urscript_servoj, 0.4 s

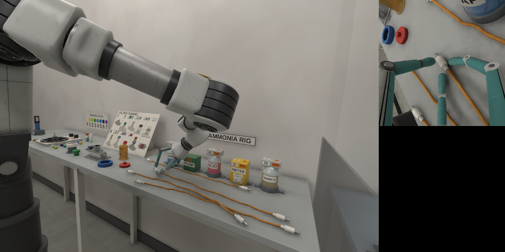R joints 63 42 -85 94 111 -52 113, 523 -11 20, -14 70 -70, 14 -68 -72, 29, tips 0 -21 200, 18 11 200, -18 11 200. Torso joints 449. Base. Camera -36 -650 358, 77 62 -14, 63 -77 3
servoj([1.1064, 0.7303, -1.4886, 1.6427, 1.9344, -0.9116, 1.9790])
rq_move(213)
set_thumb([0.000, -0.021, 0.200])
set_index([0.018, 0.011, 0.200])
set_middle([-0.018, 0.011, 0.200])
set_torso([0.449])
set_base([0.000, 0.000, 0.0000])

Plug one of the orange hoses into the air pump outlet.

servoj([1.0943, 0.7205, -1.4880, 1.6253, 1.9339, -0.9087, 1.9657])
set_thumb([0.000, -0.021, 0.199])
